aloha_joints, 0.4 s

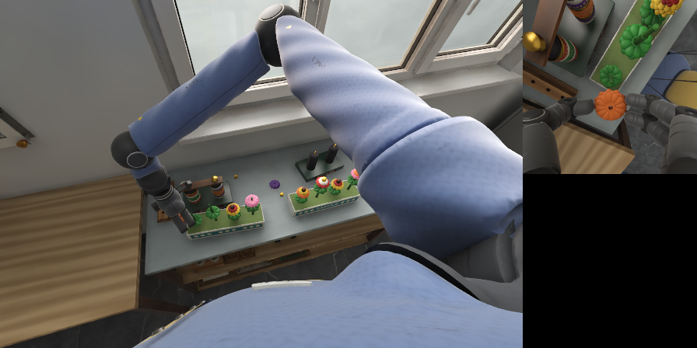R joints 89 0 -113 109 -69 -9 -7, 515 178 913, 0 1 -100, -91 -42 0, 45, tips 0 -35 159, 15 32 160, -15 33 159. Torso joints 850. Base. Head -15 55. Camera 127 -21 1654, 55 -15 -82, -26 -97 0
[1.549, 0.001, -1.966, 1.911, -1.201, -0.156, -0.119, 0.30, 0.000, -0.035, 0.159, 0.015, 0.032, 0.160, -0.015, 0.033, 0.159, 0.850, 0.000, 0.000, 0.000, -0.262, 0.960]

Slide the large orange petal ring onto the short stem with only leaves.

[1.549, 0.016, -1.970, 1.916, -1.197, -0.160, -0.130, 0.28, 0.000, -0.034, 0.158, 0.015, 0.031, 0.159, -0.015, 0.032, 0.159, 0.850, 0.000, 0.000, 0.000, -0.260, 0.959]
